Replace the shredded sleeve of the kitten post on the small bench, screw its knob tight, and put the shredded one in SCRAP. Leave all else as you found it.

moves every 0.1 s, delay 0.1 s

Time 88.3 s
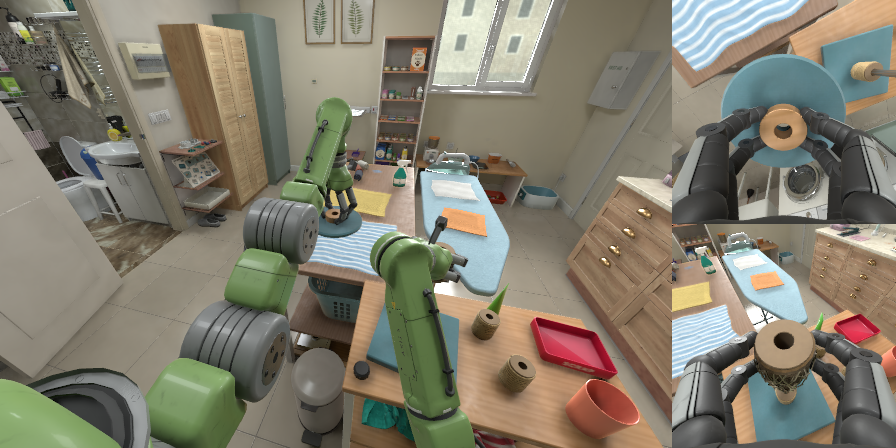C534 R563596364559553561572500431054t519466646i518536646m482536646r482465646e540612267 L502592403501600500574499433033t518524646i518474646m482475646r482524646e480556333

R509471497 Li502545475m502544477r502457477
R518482497501501500500 Li502545475m502544477r502457477
R530492497501502500500e513496503 Li502545475m502544477r502457477
R542500497500503500500e518500501 Li502545475m502544477r502457477
R549506496500503500500e521505500 Li502545475m502544476r502457477
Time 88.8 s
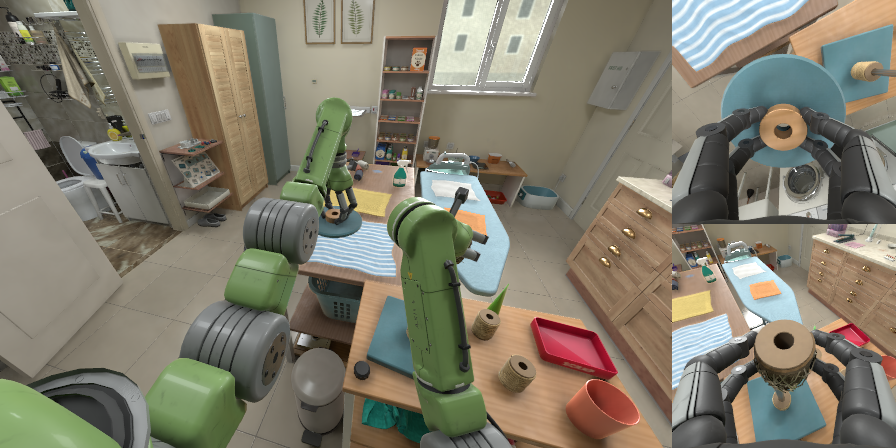C534 R571584364560552561571500430054t519466646i518536646m482536646r482465646e543605271 L502592403501600500574499433033t518524646i518474646m482475646r482524646e481556333

R552510496500504500500e522508499 Li502545475m502544476r502457477
R551514496500504500500 Li502545475m502544477r502457477
R549519496500504499500 Li502545475m502544477r502457477
R546524496501504499500 Li502545475m502544477r502457477
R544528496501504500500 Li502545475m502544476r502457477
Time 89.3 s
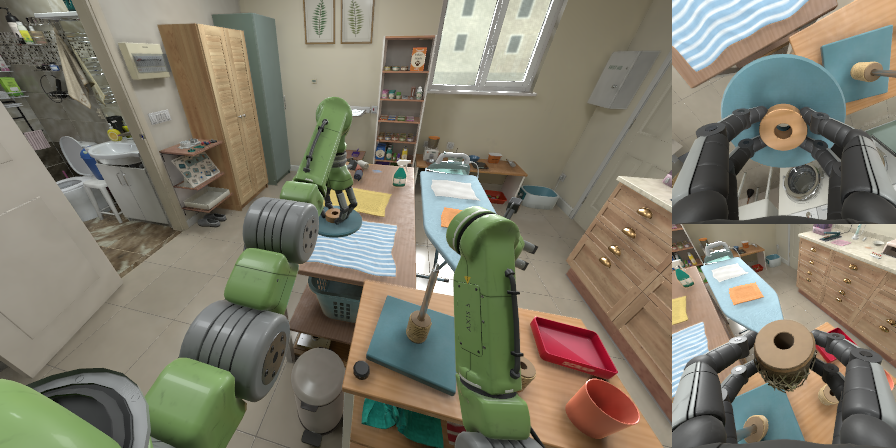C534 R601592362564553556566500425054t519466646i518536646m482536646r482465646e555610269 L501592403501600500574499433033t518524646i518474646m482475646r482524646e480556333

R542531496500503500500 Li502545475m502544476r502457477
R541532497500503499500 Li502545475m502544477r502457477
R540535497500504500500 Li502545475m502544477r502457477
R539534497501504500500 Li502545475m502544476r502457477
R540534496501503500500 Li502545474m502544476r502457477
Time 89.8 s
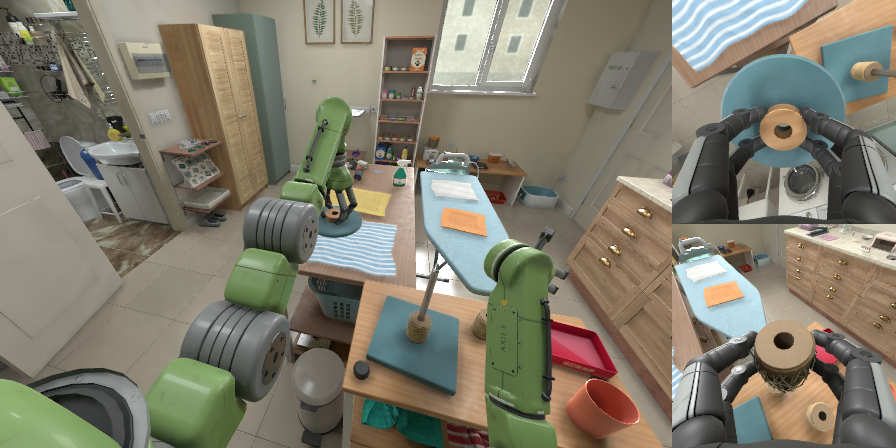C534 R621608361567553552561500421054t519466646i518536646m482536646r482465646e562617266 L501592403501600500574499433033t518524646i518474646m482475646r482524646e480556333

R540533496500503499500 Li502545475m502544476r502457477
R540533497500504499500 Li502545475m502544477r502457477
R539533497500504500500 Li502545475m502544477r502457477
R539534497500503500500 Li502545475m502544476r502457477
R539533497500503499500 Li502545475m502544476r502457477
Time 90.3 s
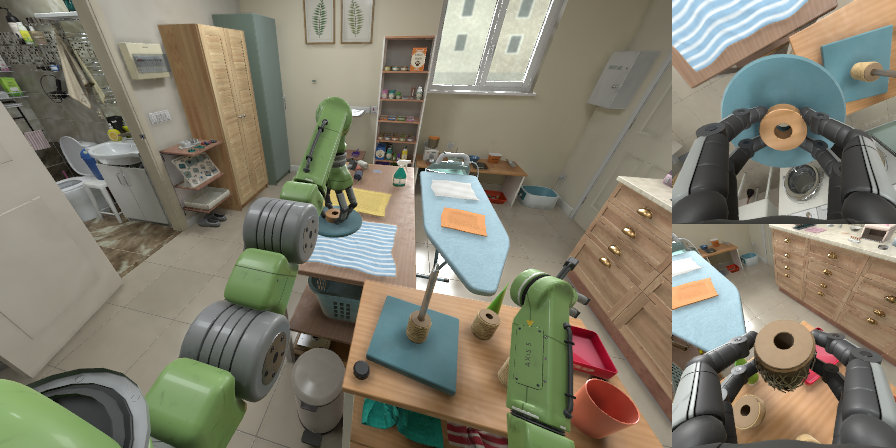C534 R644627360571553547556500417054t519466646i518536646m482536646r482465646e569623265 L501592403501600500574499433033t518524646i518474646m482475646r482524646e480556333

R540533497500503499500 Li502545475m502544476r502457477
R539533498501503500500 Li502545475m502544476r502457477
R539533498501503500500 Li502545475m502544476r502457477
R538532497500503499500 Li502545475m502544476r502457477
R533528497500503499500 Li502545475m502544477r502457478
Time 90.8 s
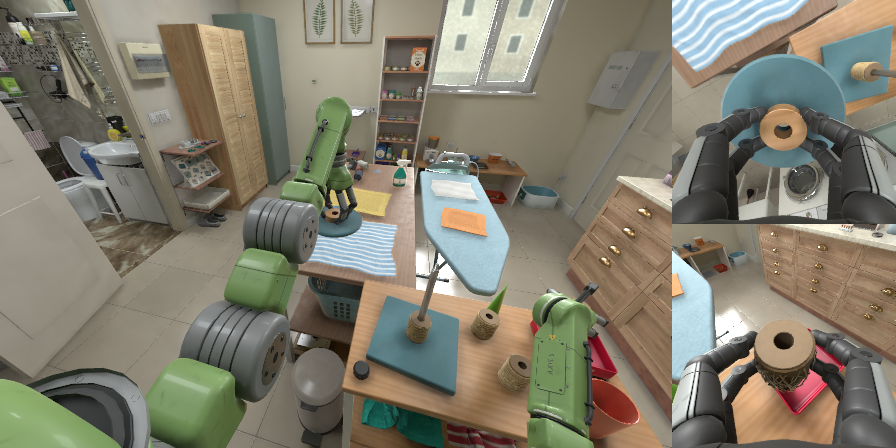C534 R666646358573553543550500414054t519466646i518536646m482536646r482465646e578625267 L501592403501600500574499433033t518524646i518474646m482475646r482524646e480556333

R527523498500503500500 Li502545475m502544477r502457478
R518515499 Li502545475m502544476r502458477
R509507499 Li502545475m502544476r502457477
R503501498 Li502545475m502544476r502457477
Li502545475m502544476r502458477
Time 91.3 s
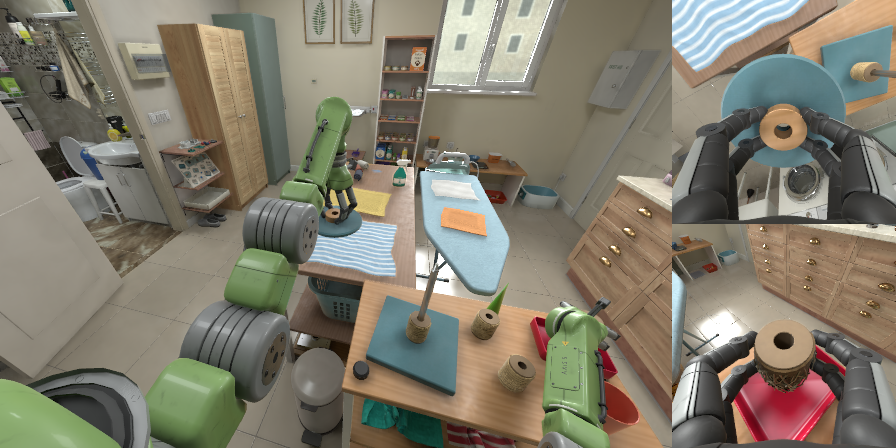C534 R679658357575553540547500412054t519466646i518536646m482536646r482465646e585623270 L501592403501600500574499433033t518524646i518474646m482475646r482524646e479556333

R499498499 Li502545475m502544476r502458477
Li502545475m502544476r502458477
Li502545475m502544476r502458477
R497503500 Li502545475m502544476r502458477
R495509502 Li502545475m502544476r502458477
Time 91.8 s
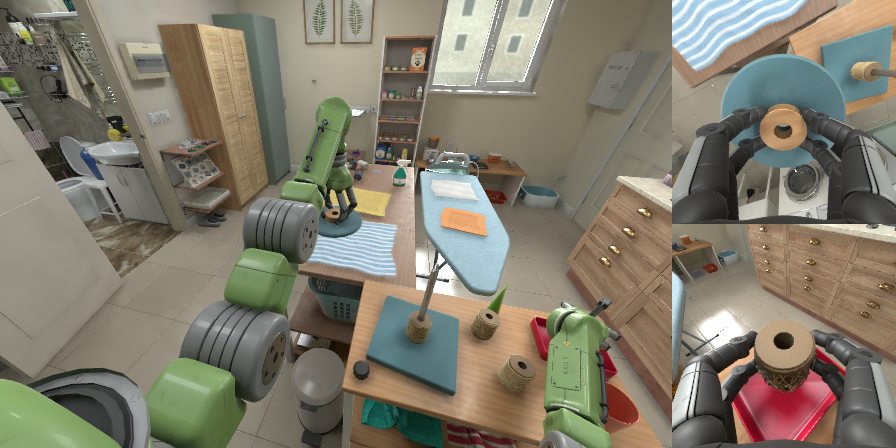C534 R680658358575552540547500412054t519466646i518536646m482536646r482465646e585622271 L501592403501600500574499433033t518524646i518474646m482475646r482524646e480556333

R496516501 Li502545475m502544476r502458477
R498520500 Li502545475m502544476r502458477
R499518499 Li502545475m502544476r502458477
R499513498 Li502545475m502544476r502458477
R499509498 Li502545475m502544476r502458477
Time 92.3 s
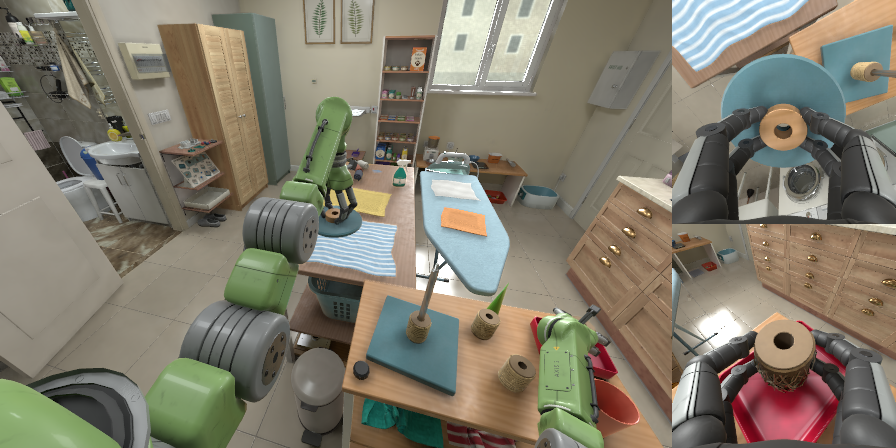C534 R679667358575553540547500412054t519466646i518536646m482536646r482465646e586623272 L501592403501600500574499433033t518524646i518474646m482475646r482524646e480556333

R498506498 Li502545475m502544476r502458477
R498503498 Li502545475m502544476r502458477
Li502545475m502544476r502458477
Li502545475m502544476r502458477
Li502545475m502544476r502458477
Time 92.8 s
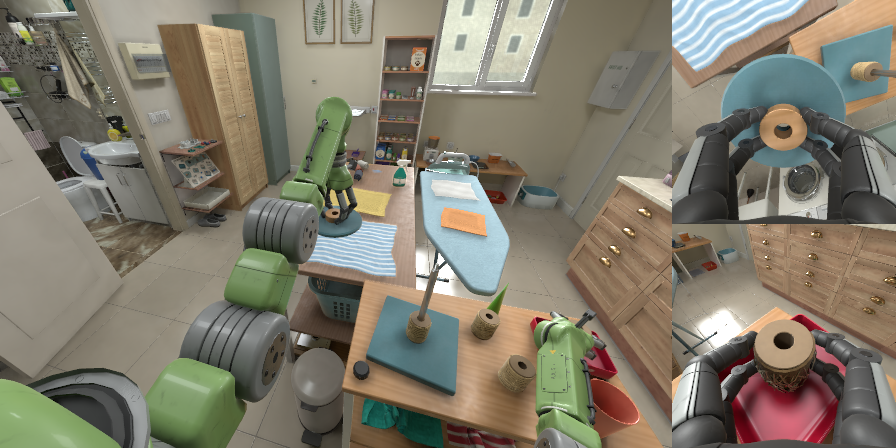C534 R679670359575552540547500412054t519466646i518536646m482536646r482465646e586624272 L501592403501600500574499433033t518524646i518474646m482475646r482524646e480556333

Rt500511498i500482496m500482496r500517497 Li502545475m502544476r502458477
R499499499500502500500t500504499i500492499m500492499r500507499 Li502545475m502544476r502458477
R499499499500503500500t500499500i500501500m500501500r500499500 Li502545475m502544477r502458478
R499499499500503500500t500499500i500501500m500501500 Li502545475m502544477r502458478
R499499499500503500500t500499500i500502500m500502500r500499500 Li502545475m502544476r502458477
R499499499500504500500t500498500i500502500m500502500r500498500 Li502545475m502544476r502458477
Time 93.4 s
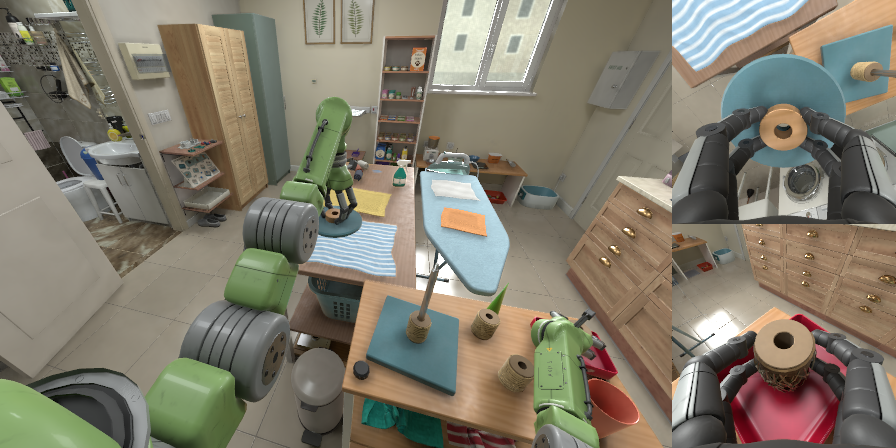C534 R679670359576553537544500410058t519464646i518538646m482538646r482463646e586623273 L501592403501600500574499433033t518524646i518474646m482475646r482524646e480556333

R499499499500504500500t500495500i500504500m500504500r500495500 Li502545475m502544476r502458477
R498492498t500490500i500509500m500509500r500490500 Li502545475m502544477r502458478
R495485496t500491500 Li502545475m502544477r502458478
R492474494m500505500 Li502545475m502544476r502458477
R489465492 Li502545475m502544476r502458477
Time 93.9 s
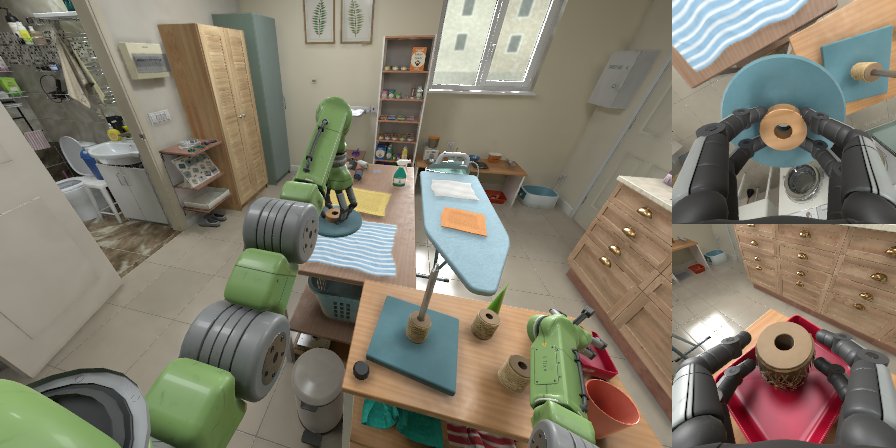C534 R678668358578553534540500408075t519455646i518545647m482546646r482455646e585623274 L501592403501600500574499433033t518524646i518474646m482475646r482524646e480556332

R485464491 Li502545475m502544476r502458477
R481469490 Li502545475m502544477r502458478
R474479487 Li502545475m502544477r502458478
R468489484 Li502545475m502544476r502458477
R461497482500500499500 Li502545475m502544476r502458477
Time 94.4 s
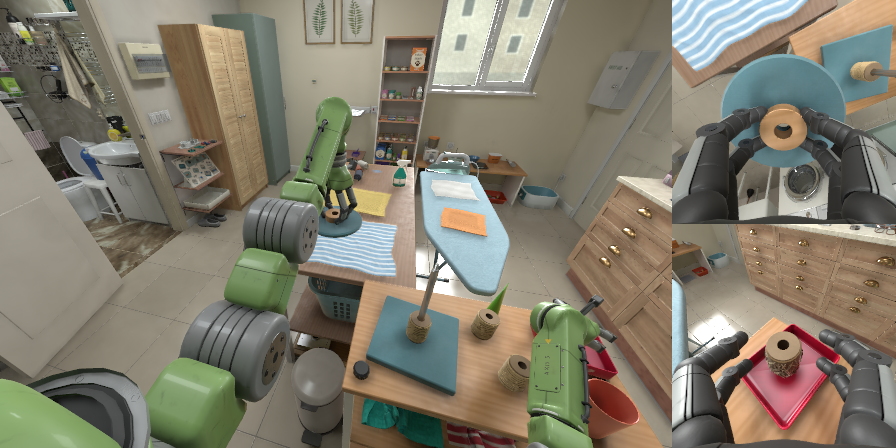C534 R669652354578553534540500408078t519453646i518547646m482547646r482453646e578626267 L501592403501600500574499433033t518524646i518474646m482475646r482524646e480556333

R457501480 Li502545475m502544477r502458478
R454504478501500499500 Li502545475m502544477r502458478
R453504477 Li502545475m502544477r502458478
R454504478 Li502545475m502544476r502458477
R454504479500500499500 Li502545475m502544476r502458477
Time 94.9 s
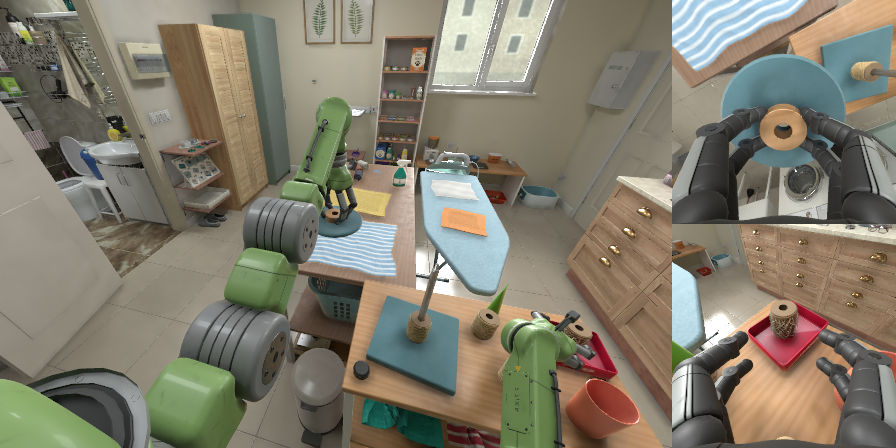C534 R646653343578551535541500409079t519453646i518547646m482547646r482453646e564635253 L501592403501600500574499433033t518524646i518474646m482475646r482524646e480556333

R454504479 Li502545475m502544477r502458478
R455504479 Li502545475m502544477r502458478
R461504481 Li502545475m502544477r502458478
R469503484500500499500 Li502545475m502544476r502458477
R479502489 Li502545475m502544476r502458477
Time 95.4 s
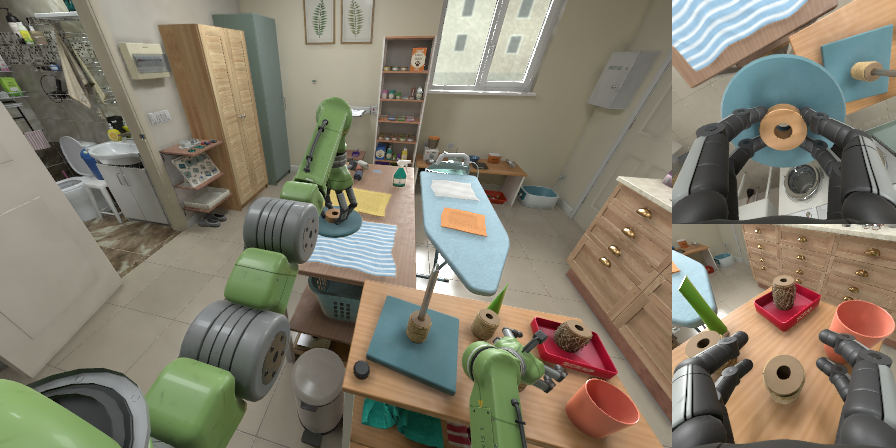C534 R622654333579550536541500409079t519453646i518547646m482547646r482453646e553639238 L502592403501600500574499433033t518524646i518474646m482475646r482524646e480556333

R488501494 Li502545475m502544477r502458478
R495501497 Li502545475m502544477r502458478
Li502545475m502544477r502458478
Li502545475m502544477r502458478
Li502545475m502544477r502458478
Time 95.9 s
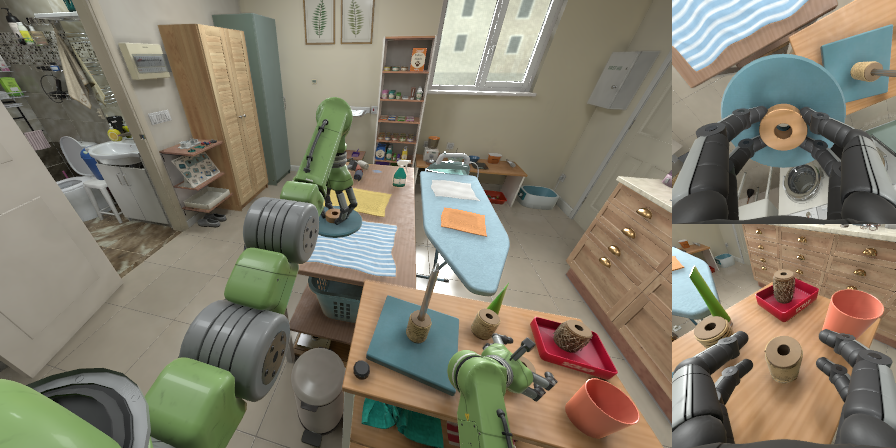C534 R616655331579550536541500409079t519453646i518547646m482547646r482453646e552640234 L502592403501600500574499433033t518524646i518474646m482475646r482524646e480556333

Rt500502500i500498500m500498500r500502500 Li502545475m502544477r502458478
R500505499 Li502545475m502544477r502458478
R501512500 Li502545475m502544477r502458478
R506522502 Li502545475m502544477r502458478
R511530505 Li502545475m502544477r502458478
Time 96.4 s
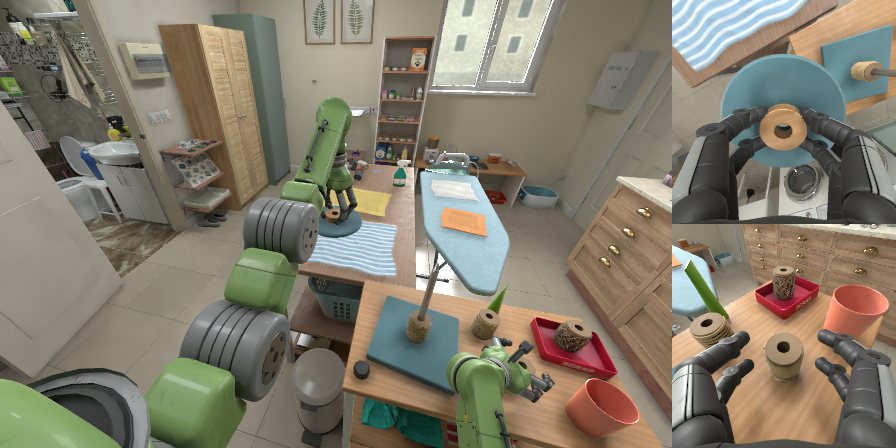C534 R616659331579550535541500409075t519454646i518546646m482546646r482455646e552641234 L502592403501600500574499433033t518524646i518474646m482475646r482524646e480556333

R512530505 Li502545475m502544477r502458478
R510527503 Li502545475m502544477r502458478
R505519501 Li502545475m502544477r502458478
R501511499 Li502545475m502544477r502458478
R500505498 Li502545475m502544477r502458478
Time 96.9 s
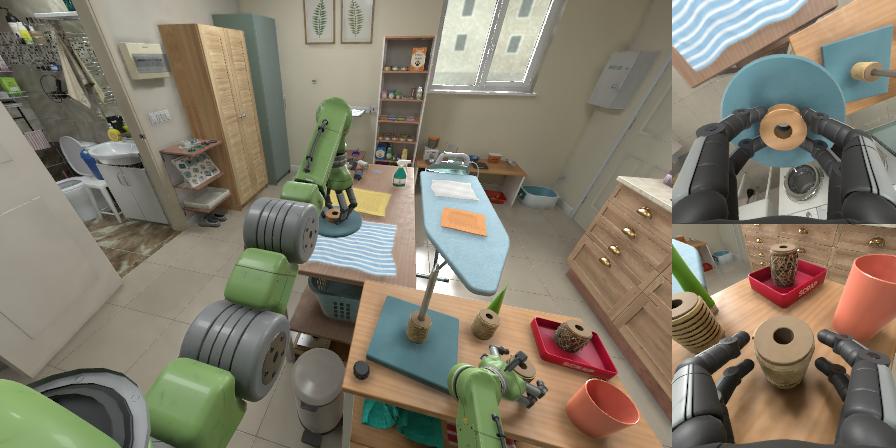C534 R621673333579550535541500409075t519454646i518546646m482546646r482455646e553643236 L501592403501600500574499433033t518524646i518474646m482475646r482524646e480556333

Li502545475m502544477r502458478
Li502545475m502544477r502458478
Li501545475m502544477r502458478
Li501545475m502544477r502458478
Li501545475m502544477r502458478
Li501545475m502544477r502458478
R499499500 Li501545475m501544477r502458478
Li501545475m501544477r502458478
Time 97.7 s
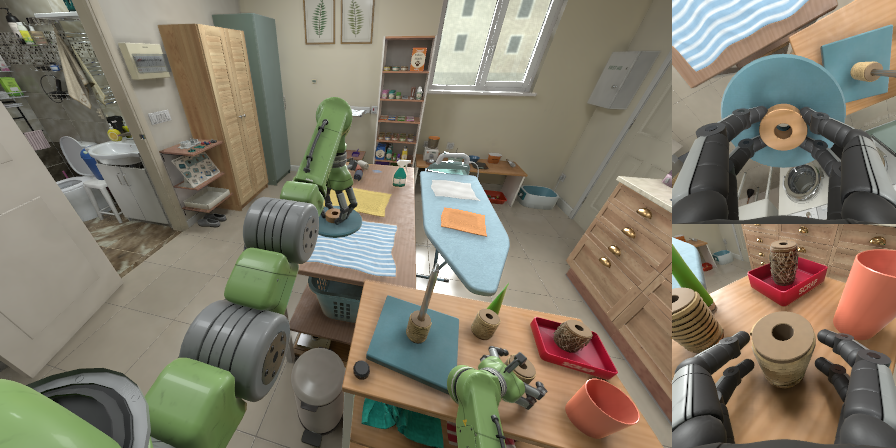C534 R621674333579550535541500409075t519454646i518546646m482546646r482455646e553643236 L502592403501600500574499433033t518524646i518474646m482475646r482524646e480556333

Li501545475m501544477r502458478
Li501545475m501544477r501458478
Li501545475m501544477r501458478
Rt500505500i500495500m500495500r500505500 Li501545475m501544477r501458478
Rr500506500 Li501545475m501544477r501458478
Rt500505500i500495500m500495500 Li501545475m501544477r501458478
Rt500505500i500495500m500495500r500505500 Li501545475m501544477r501458478
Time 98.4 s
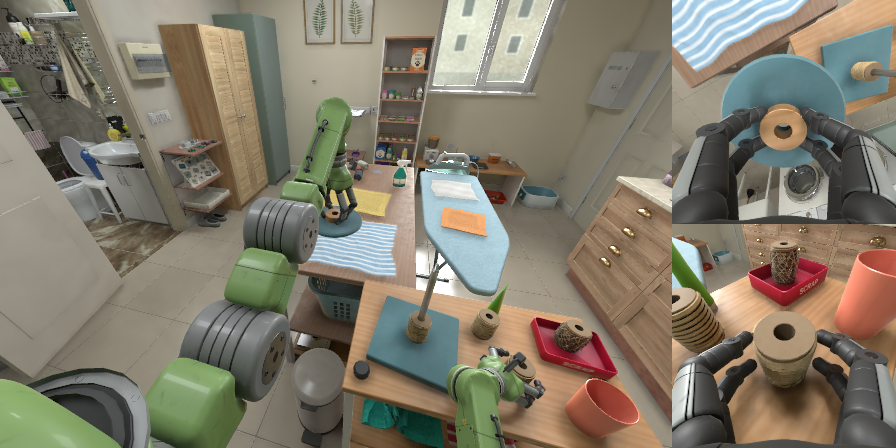C534 R621674334579550535541500409067t519459646i518542646m482542646r482459646e553643236 L502592403501600500574499433033t518524646i518474646m482475646r482524646e480556333

Rt500505500i500495500m500495500r500505500 Li501545475m501544477r501458478
Rt500505500i500495500m500495500r500505500 Li501545475m501544477r501458478
Rt500504500i500495500m500495500r500505500 Li501545475m501544477r501458478
Rt500500501i500500501m500499500r500505500 Li501545475m501544477r501458478
Rt500504500i500494500m500494500r500506500 Li501545475m501544477r501458478
Rt500510498i500485497m500486497r500513498 Li501545475m501544477r501458478
Rt500515497i500478495m500478495r500521495 Li501545475m501544477r501458478
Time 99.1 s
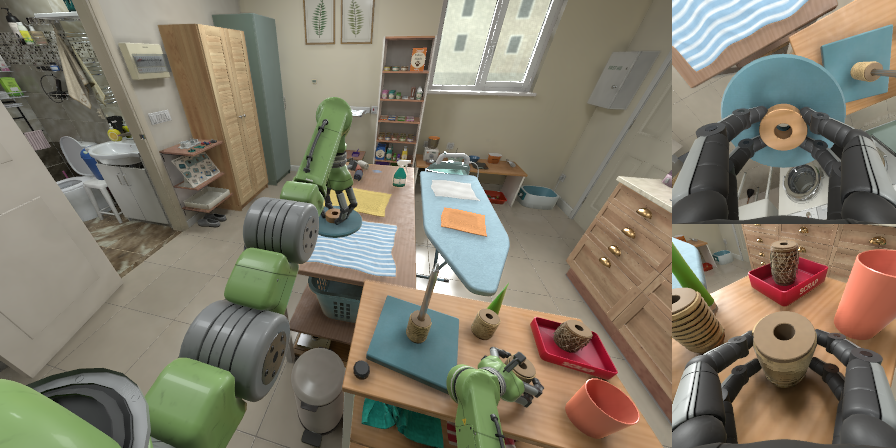C534 R621674334579550535541500409055t519465647i518536647m482536647r482465646e553643236 L502592403501600500574499433033t518524646i518474646m482475646r482524646e480556333

Li501545475m501544477r501458478
Li501545475m501544477r501458478
Li501545475m501544477r501458478
Li501545475m501544477r501458478
Li501545475m501544477r501458478
Li501545475m501544477r501458478
R500496499 Li501545475m501544477r501458478
R500488498 Li501545475m501544477r501458478
R499478499 Li501545475m501544477r501458478
R495467501500499500500 Li501545475m501544477r501458478
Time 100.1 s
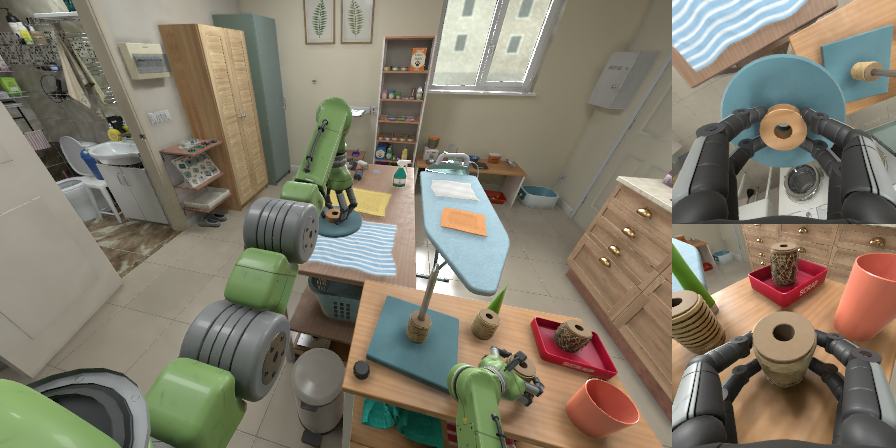C534 R621672333579550535541500409054t519466646i518536646m482535646r482466646e553643236 L501592403501600500574499433033t518524646i518474646m482475646r482524646e480556333

R489457504500497500500 Li501545475m501544477r501458478
R482454508500496500500 Li501545475m501544477r501458478
R476453511500495500500 Li501545475m501544477r501458478
R474453512500495501500 Li501545475m501544477r501458478
R474453512500495501500 Li501545475m501544477r501458478
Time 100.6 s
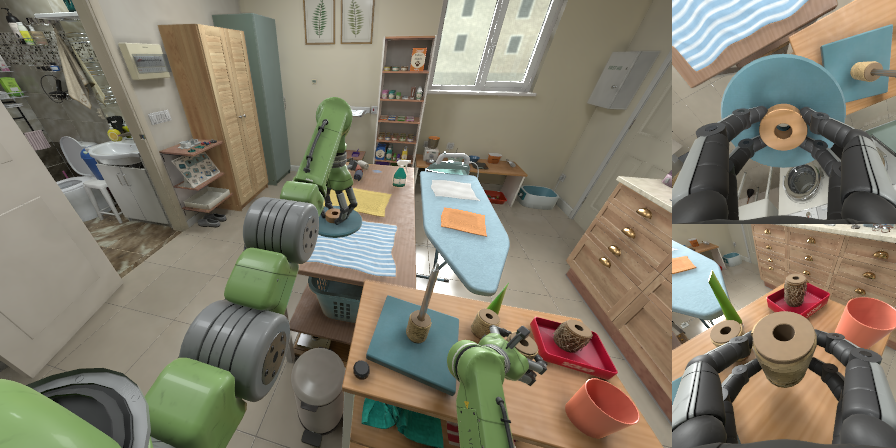C534 R612648338576550541547500412054t519466646i518536646m482535646r482466646e552637240 L502592403501600500574499433033t518524646i518474646m482475646r482524646e480556333

R474453512500494500500 Li501545475m501544477r501458478
R474454512500494500500 Li501545475m501544477r501458478
R474453512500494500500 Li501545475m501544477r501458478
R474453512500495500500 Li501545475m501544477r501458478
R474454512500495500500 Li501545475m501544477r501458478
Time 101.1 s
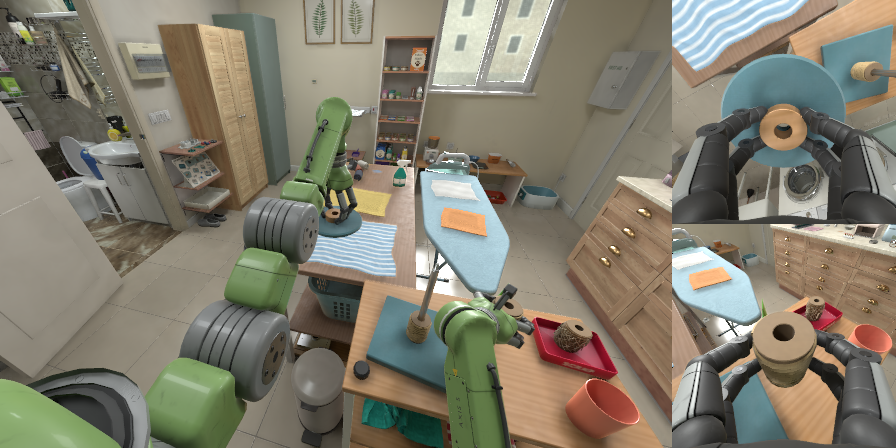C534 R599625345572551548556500417054t519466646i518536646m482535646r482466646e551631247 L502592403501600500574499433033t518524646i518474646m482475646r482524646e480556333

R474453512500494501500 Li501545475m501544477r501458478
R474453511500494501500 Li501545475m501544477r501458478
R472455512500494500500 Li501545475m501544477r501458478
R470457513500494500500 Li501545475m501544477r501458478
R467462515501494500500 Lt500468484i501545475m501544477r501458478
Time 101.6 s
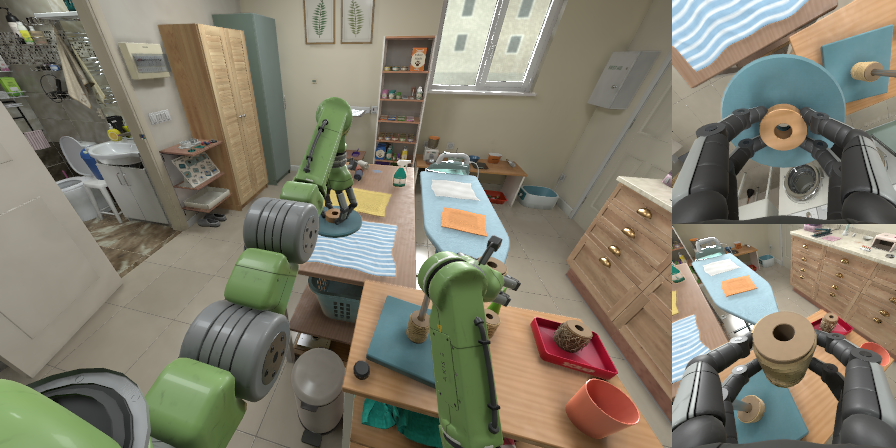C534 R585600353566551555564499423054t519466646i518536646m482535646r482466646e547618260 L502592403501600500574499433033t518524646i518474646m482475646r482524646e480556333

R462472517501494501500 Li501545475m501544477r501458478
R462482517500494501500 Li501545475m501544477r501458478
R469491514500495500500 Li501545475m501544477r501457478
R479499509 Li501545475m501543476r501457477
R489504504501498500500 Li501545475m501543476r501457477
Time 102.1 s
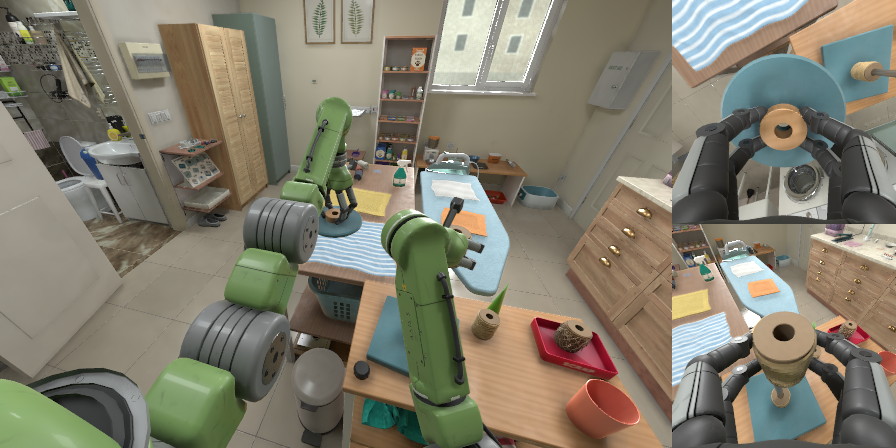C534 R566587363560552561571500430054t519466646i518536646m482535646r482466646e540608269 L502592403501600500574499433033t519523646i518474646m482475646r482524646e480556333

R497505500 Li501545475m501543477r501457477
Li501545475m501543477r501457477
Li501545475m501543477r501457477
Li501545475m501544476r501457477
Li501545475m501544476r501457477
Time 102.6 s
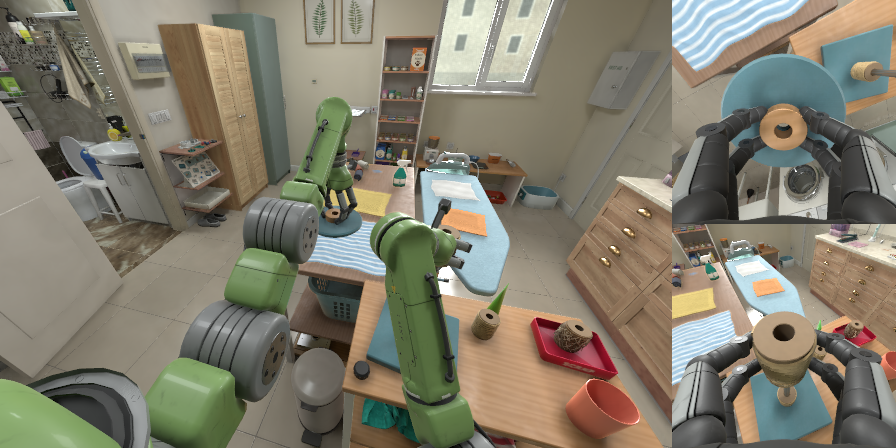C534 R563589364559551562572500431054t519466646i518536646m482535646r482466646e539608269 L502592403501600500574499433033t519523646i518474646m482475646r482524646e480556333

Li501545475m501543477r501457477
Li501545475m501543477r501457477
R501499497 Li501545475m501543477r502457477
Li501545475m502544476r502457477
Li502545474m502544476r502457477
Lt498468484i502545475m502543477r502457477
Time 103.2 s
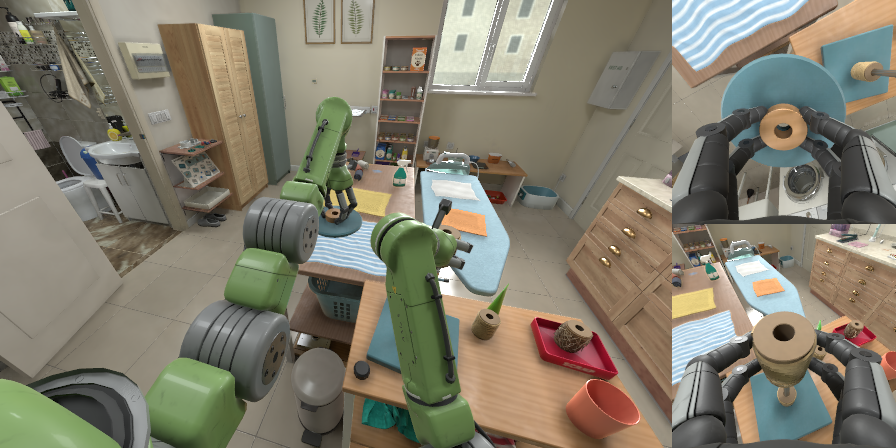C534 R563589364559551562573500431054t519466646i518536646m482535646r482466646e539609269 L502592403501600500574499433033t519523646i518474646m482475646r482524646e480556333

Li502545475m502543477r502457477
R501500498 Li502545475m502544476r502457477
R501504498 Lt499468484i502545475m502544477r502458478
R501510498 Li502545475m502544477r502458478
R501513498 Li502545475m502544476r502457477
R501514498 Li502545475m502544476r502457477
R500515498 Li502545475m502544476r502458477
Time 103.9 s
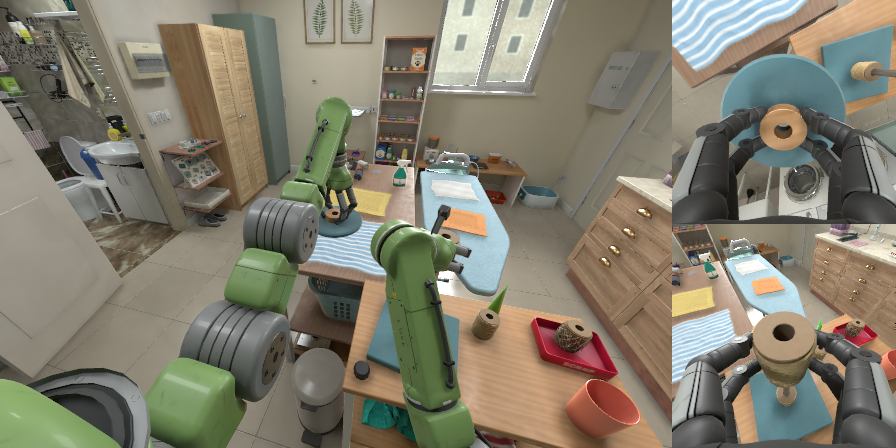C534 R563593364559551562572500431054t519466646i518536646m482535646r482466646e539611268 L502592403501600500574499433033t519524646i518474646m482475646r482524646e480556333

R500516498 Li502545475m502544476r502458477
R500520498 Li502545475m502544476r502458477
R500525498 Li502545475m502544476r502458477
R501533498 Li502545475m502544476r502458477
R501537498 Li502545475m502544476r502458477
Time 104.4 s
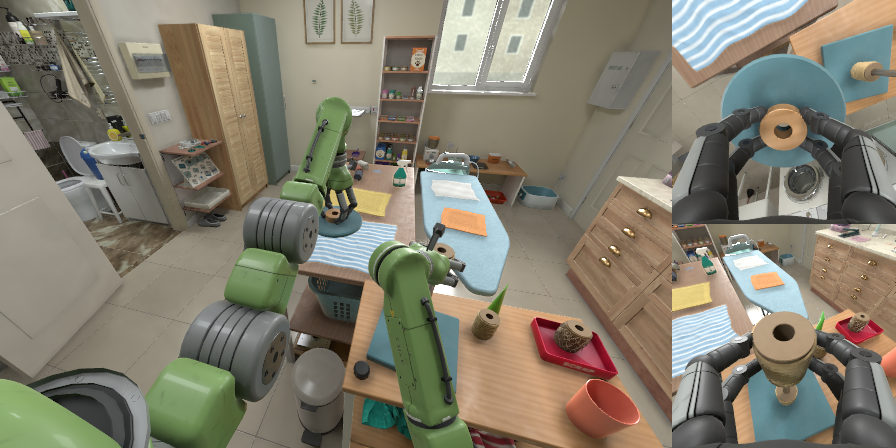C534 R563606364559551562572500431054t519466646i518536646m482535646r482466646e541619263 L502592403501600500574499433033t519524646i518474646m482475646r482524646e480556333

R500540498 Li502545475m502544476r502458477
R500540498 Li502545475m502544476r502458477
R500539498 Li502545475m502544476r502458477
R501539498 Li502545475m502544476r502458477
R501539498 Li502545475m502544476r502458477
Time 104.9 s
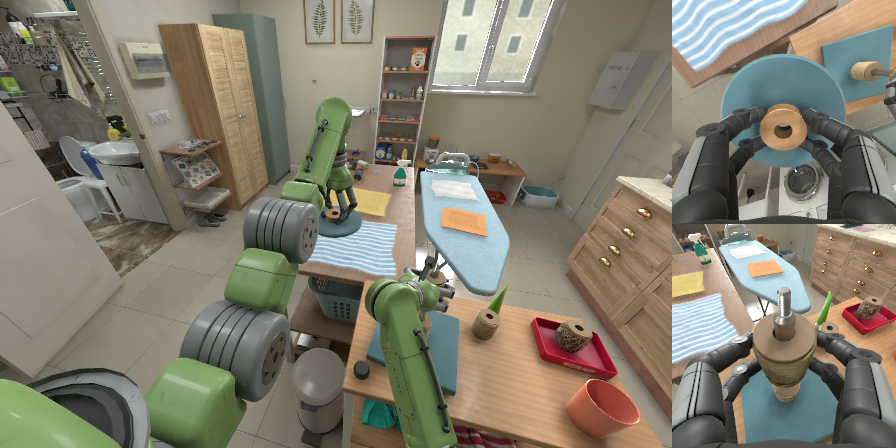C534 R563626364559551562572500431054t519466646i518536646m482535646r482466646e542627257 L502592403501600500574499433033t519524646i518474646m482475646r482524646e480556333

R500538498 Li502545475m502544476r502458477
R500530498 Li502545475m502544476r502458477
R500521498 Li502545475m502544476r502458477
R500514498 Li502545475m502544476r502458477
R500509498 Li502545475m502544476r502458477
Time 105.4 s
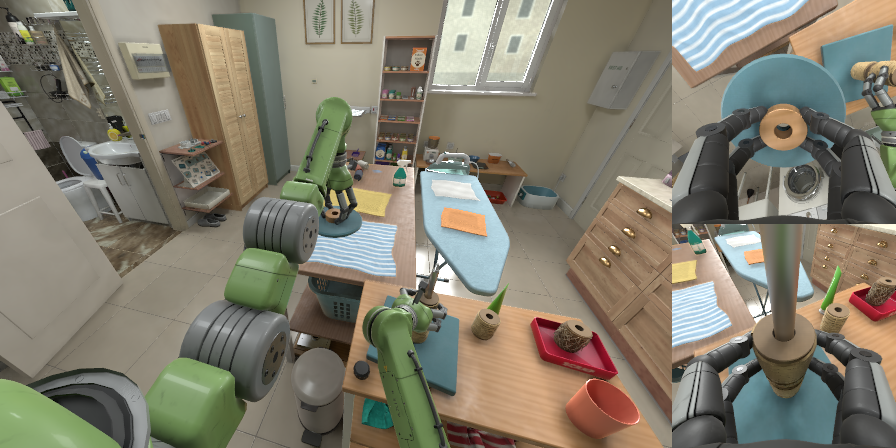C534 R563644364559551562572500431054t519466646i518536646m482535646r482466646e543633253 L502592403501600500574499433033t519524646i518474646m482475646r482524646e480556333

R500504498 Li502545475m502544476r502458477
Li502545475m502544476r502458477
R501500499 Li502545475m502544476r502458477
R501500499 Li502545475m502544476r502458477
Rt500511498i500483497m500483497r500518496 Li502545475m502544476r502458477
R500500498500499500500t500505499i500493499m500493499r500508499 Li502545475m502544476r502458477
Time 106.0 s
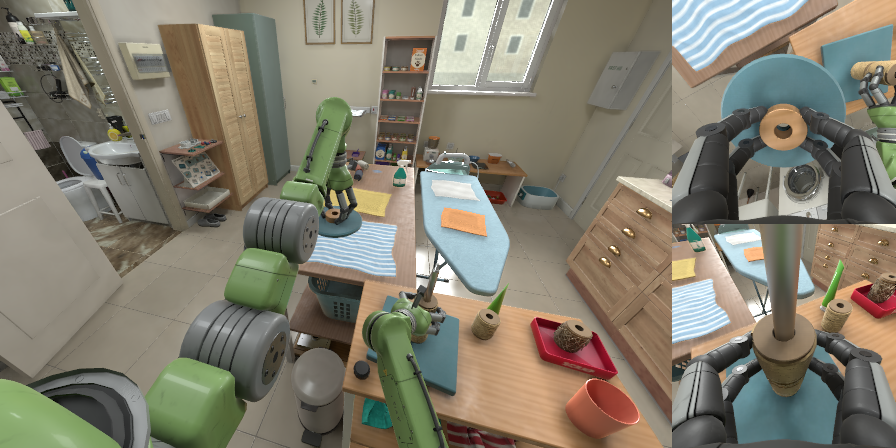C534 R563646364559551562573500431054t519466646i518536646m482535646r482466646e543634252 L502592403501600500574499433033t519524646i518474646m482475646r482524646e480556333

R501500498500497500500t500499500i500501500m500501500r500499500 Li502545475m502544476r502458477
R501500498500497500500t500499500m500501500r500499500 Li502545475m502544476r502458477
R501500498500497500500t500498500i500501500m500501500r500498500 Li502545475m502544476r502458477
R501500499500496500500t500498500i500502500m500502500r500498500 Li502545475m502544476r502458477
R500499498500496501500t500495500i500504500m500504500r500495500 Li502545475m502544476r502458477
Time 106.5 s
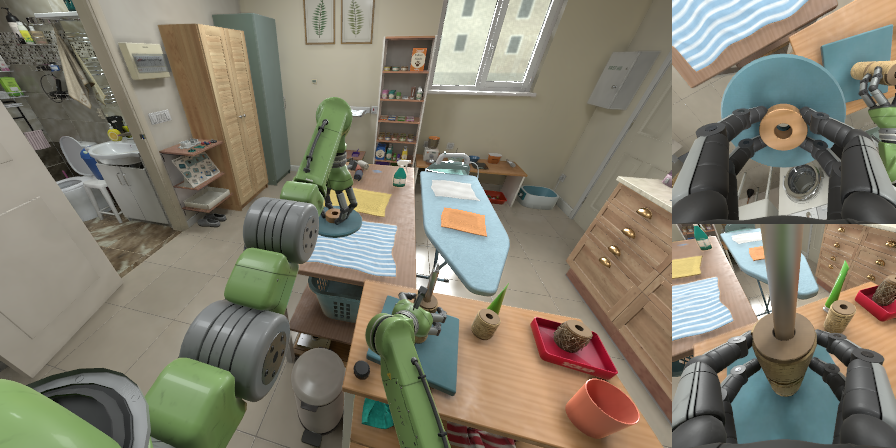C534 R563647364556551565576500435058t519463647i518538647m482537646r482464646e544635251 L502592403501600500574499433033t519524646i518474646m482475646r482524646e480556333

R496497494t500490500i500509500m500510500r500490500 Li502545474m502544476r502458477
R491495488t500490500i500509500r500490500 Li502545474m502544476r502458477
R483492480 Li502545475m502544476r502458477
R478490472 Li502545475m502544476r502458477
R482491471i500501500 Li502545475m502544476r502458477
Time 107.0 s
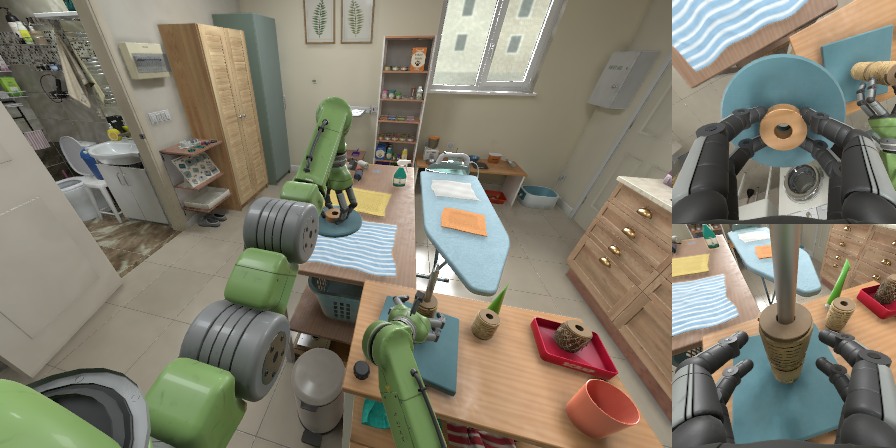C534 R558644358554552567578500437079t519452647i518547647m482547646r482453646e544635246 L502592403501600500574499433033t519524646i518474646m482475646r482524646e480556333

R493493473 Li502545474m502544476r502458477
R509498475 Li502545474m502544476r502458477
R524502476500500499500 Li502545475m502544476r502458477
R537506476 Li502545475m502544476r502458477
R544507475 Li502545475m502544476r502458477
